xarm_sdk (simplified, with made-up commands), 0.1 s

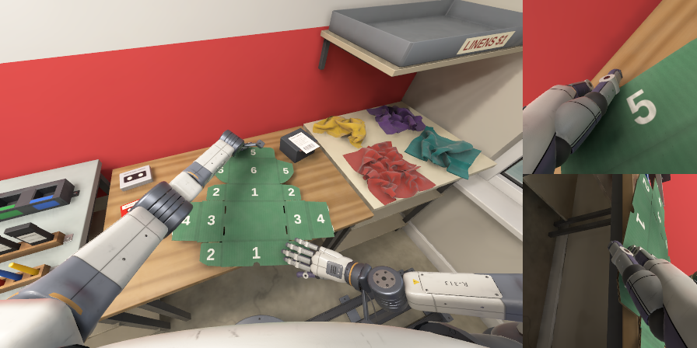R 325 -187 715, 58 -1 -82, 17 98 11, 31, tips 56 104 75, 25 145 95, 4 154 101, -18 145 98, -40 123 85. L 763 59 741, 6 0 -100, -100 0 -6, 0, tips 65 -95 80, 23 -81 105, 5 -84 111, -13 -78 106, -32 -69 91. Base. Camera 126 -5 1379, 64 -3 -76, -5 -100 0
right.set_servo_cartesian([325.2, -187.5, 715.2, 172.4, 34.6, 165.7])
right.set_gripper_position(272)
right.move_thumb(55.9, 103.6, 74.8)
right.move_index(24.6, 144.9, 95.2)
right.move_middle(4.4, 153.9, 101.5)
right.move_ring(-17.9, 144.7, 97.9)
right.move_little(-39.7, 123.0, 85.1)
left.set_servo_cartesian([762.9, 58.6, 740.8, -176.5, 0.2, -89.9])
left.set_gripper_position(0)
left.move_thumb(64.8, -95.3, 80.0)
left.move_index(23.0, -80.9, 105.0)
left.move_middle(4.8, -84.5, 111.0)
left.move_ring(-13.2, -78.3, 105.7)
left.move_little(-31.9, -69.0, 91.4)
base.move(0.0, 0.0, 0.0)

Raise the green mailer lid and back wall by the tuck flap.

right.set_servo_cartesian([325.1, -188.8, 711.9, 174.2, 34.9, 166.4])
right.set_gripper_position(247)
right.move_thumb(55.9, 103.7, 74.8)
right.move_index(31.4, 140.2, 100.8)
right.move_middle(5.5, 152.8, 102.8)
right.move_ring(-17.3, 144.4, 98.2)
right.move_little(-39.4, 122.6, 84.6)
left.set_servo_cartesian([742.1, 57.5, 741.8, -179.1, -0.1, -89.9])
left.move_thumb(64.8, -95.3, 80.1)
left.move_index(23.4, -81.3, 105.6)
left.move_middle(4.8, -84.5, 110.9)
left.move_ring(-13.1, -78.8, 105.3)
left.move_little(-31.9, -68.9, 91.4)
base.move(0.0, -0.2, 0.0)
